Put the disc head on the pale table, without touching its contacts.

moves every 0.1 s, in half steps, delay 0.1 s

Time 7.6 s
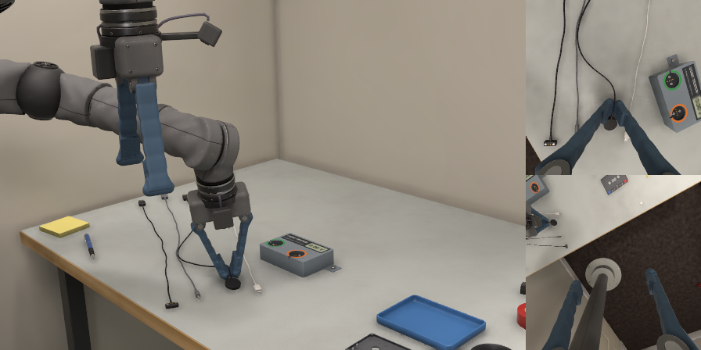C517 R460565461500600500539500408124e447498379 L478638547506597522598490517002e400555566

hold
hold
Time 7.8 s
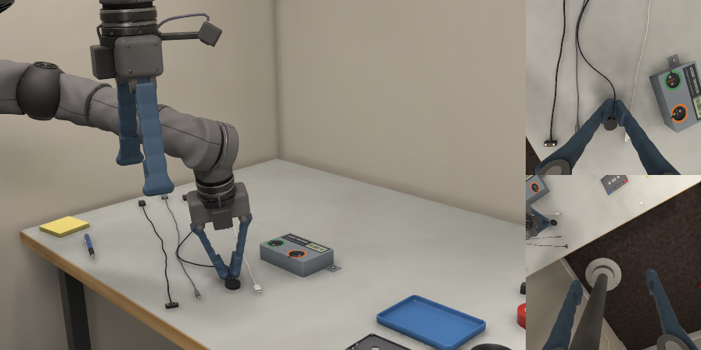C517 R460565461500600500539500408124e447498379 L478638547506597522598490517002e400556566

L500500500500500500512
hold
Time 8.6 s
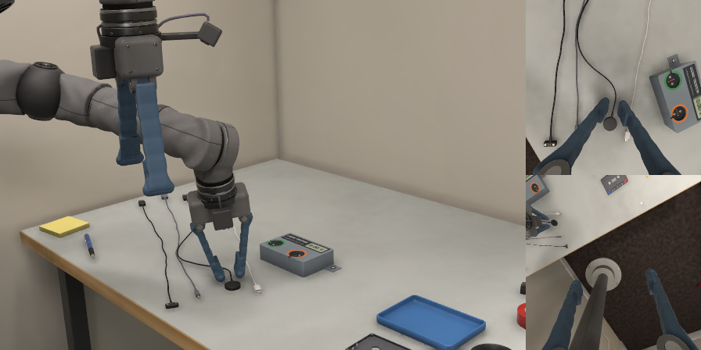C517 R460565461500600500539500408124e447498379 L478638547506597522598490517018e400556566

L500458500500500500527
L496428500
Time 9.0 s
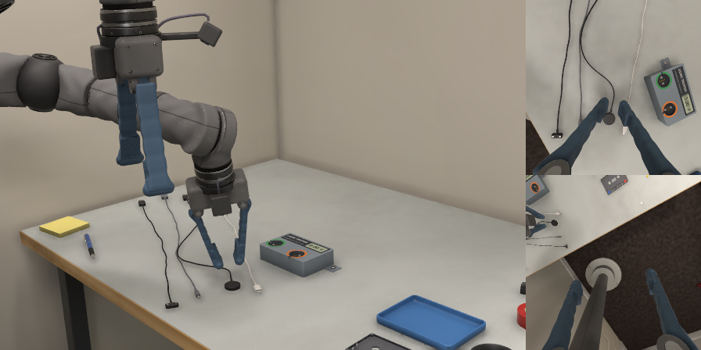C517 R460565461500600500539500408124e447498379 L478630548506597522598490517029e400552568

L472402495
L469422496
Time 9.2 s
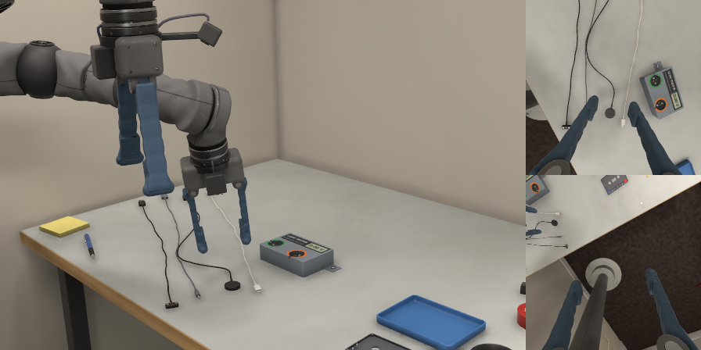C517 R460565461500600500539500408124e447498378 L475619547506597522598490517060e398544572

L473444497
L484470498
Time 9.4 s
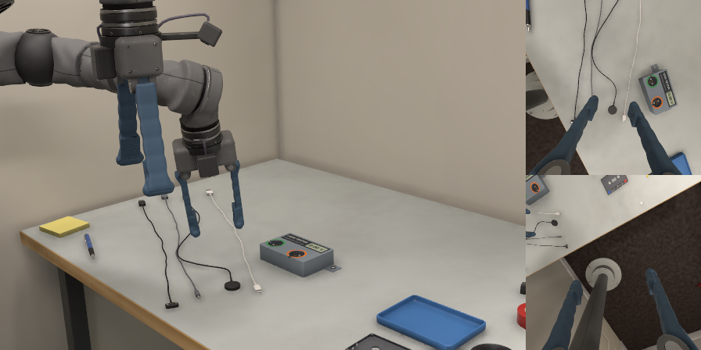C517 R460565461500600500539500408124e447498378 L473614547506597522598490517060e398542574

hold
hold
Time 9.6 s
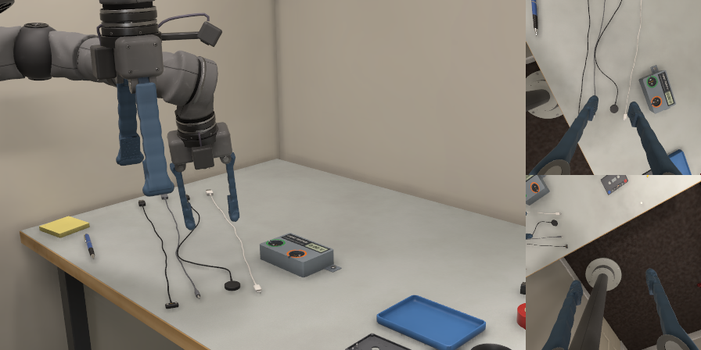C517 R460565461500600500539500408124e447498378 L472611547506597522598490517060e397539575

hold
hold
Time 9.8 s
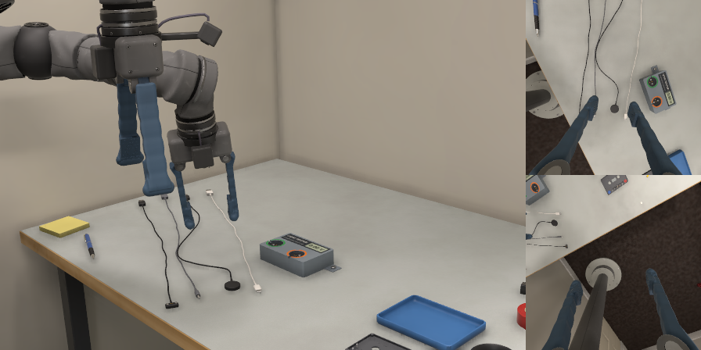C517 R460565461500600500539500408124e447498378 L472611547506597522598491517060e397539575

hold
hold
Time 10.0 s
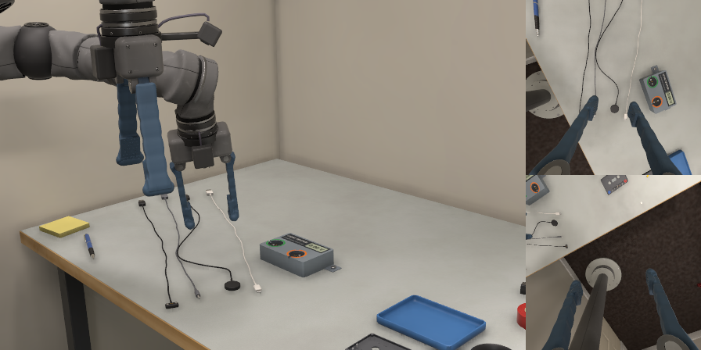C517 R460565461500600500539500408124e447498379 L472611547505597522598491517060e397539575

hold
hold
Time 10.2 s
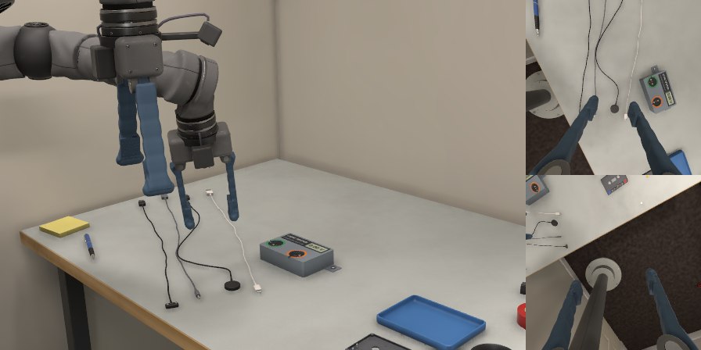C517 R460565461500600500539500408124e447498379 L472611547505597522598491517060e397539575

hold
hold
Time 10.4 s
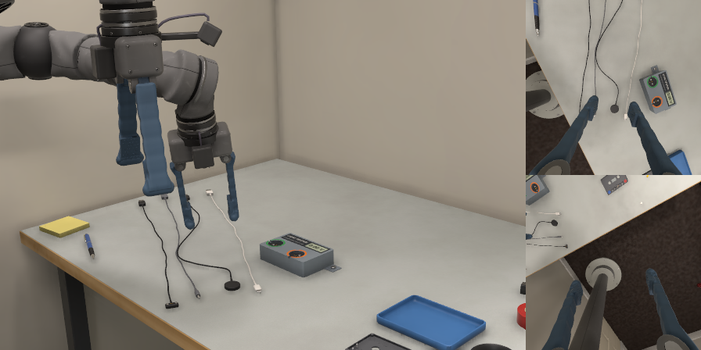C517 R460565461500600500539500408124e447498379 L472611547505597522598491517060e397539575

hold
hold
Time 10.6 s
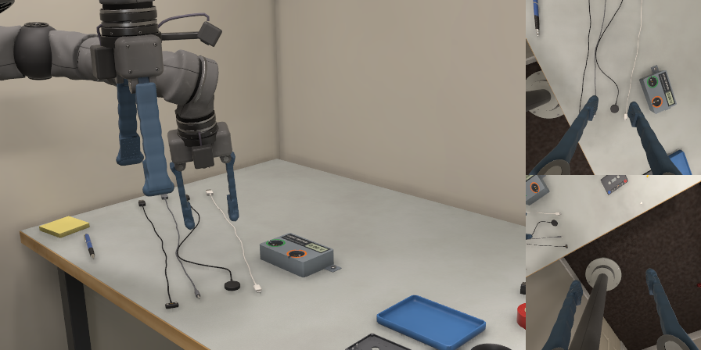C517 R460565461500600500539500408124e447498379 L472611547505597522598491517060e397539575

hold
hold
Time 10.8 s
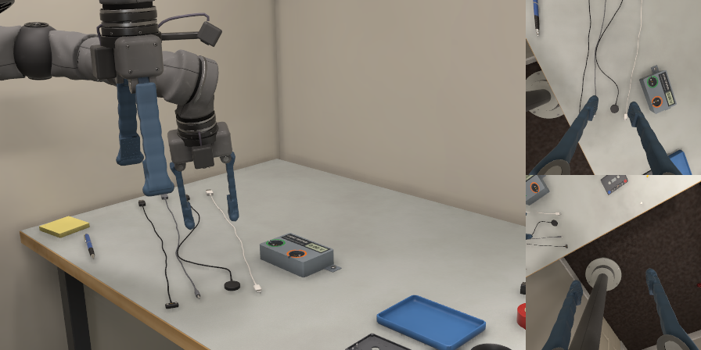C517 R460565461500600500539500408124e447498379 L472611547505597522598491517060e397539575

hold
hold
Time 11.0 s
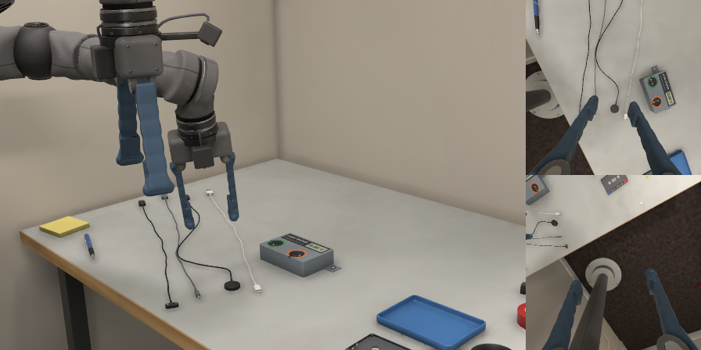C517 R460565461500600500539500408124e447498379 L472611547505597522598491517060e397539575

hold
hold
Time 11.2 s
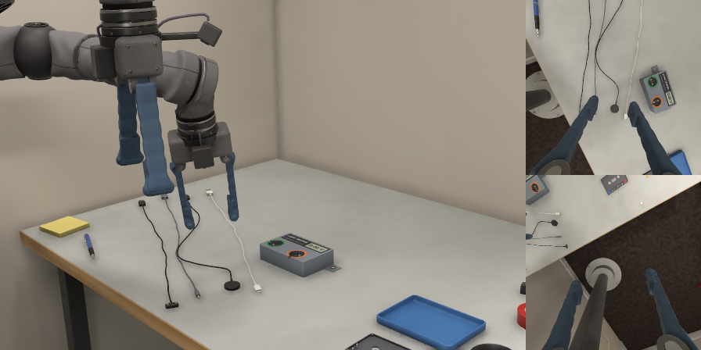C517 R460565461500600500539500408124e447498379 L472611547505597522598491517060e397539575

hold
hold
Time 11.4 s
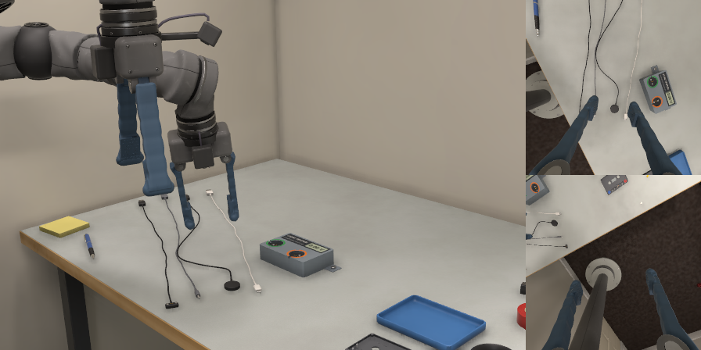C517 R460565461500600500539500408124e447498379 L472611547505597522598491517060e397539575

hold
hold
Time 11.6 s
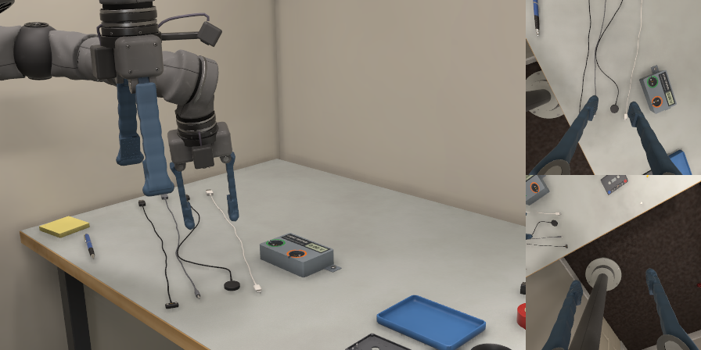C517 R460565461500600500539500408124e447498379 L472611547505597522598491517060e397539575

hold
hold
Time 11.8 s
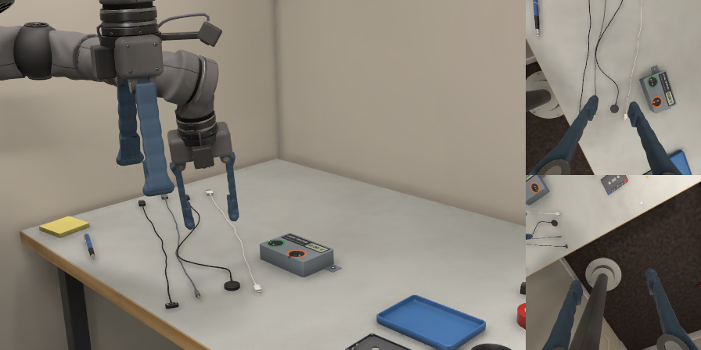C517 R460565461500600500539500408124e447498379 L472611547505597522598491517060e397539575

hold
hold
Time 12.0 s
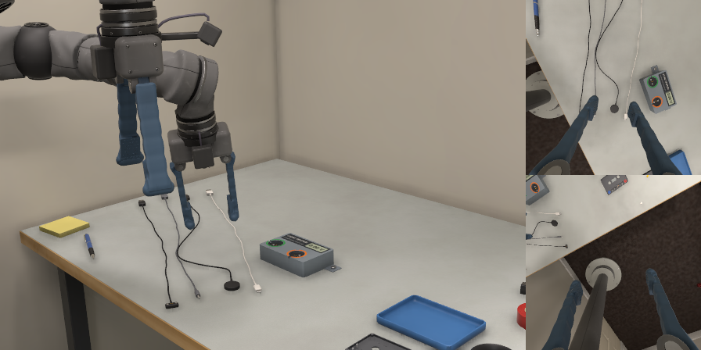C517 R460565461500600500539500408124e447498379 L472611547505597522598491517060e397539575

hold
hold
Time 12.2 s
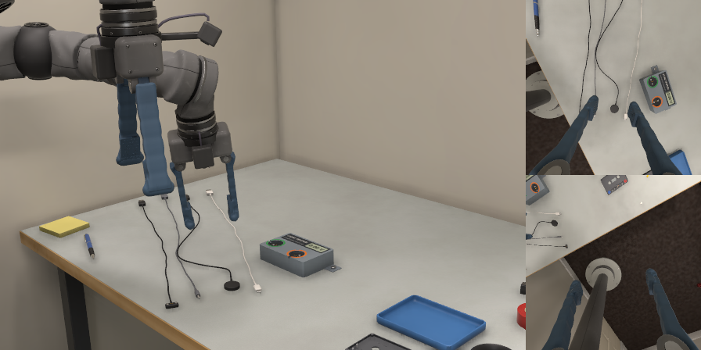C517 R460565461500600500539500408124e447498379 L472611547505597522598491517060e397539575

hold
hold
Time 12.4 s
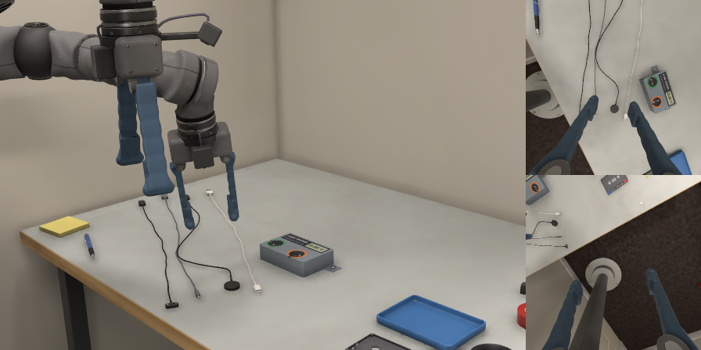C517 R460565461500600500539500408124e447498379 L472611547505597522598491517060e397539575

done
